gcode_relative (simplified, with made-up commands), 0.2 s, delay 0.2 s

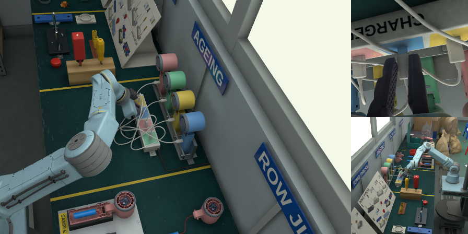R 626 298 61, 64 0 -77, 1 100 0, 15. Base. Camera 365 -483 1033, 31 56 -77, 94 -30 16

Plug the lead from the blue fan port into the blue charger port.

G91 G1 X0.6 Y-0.2 Z0.5 A0.0 B0.0 C0.0 S0.0
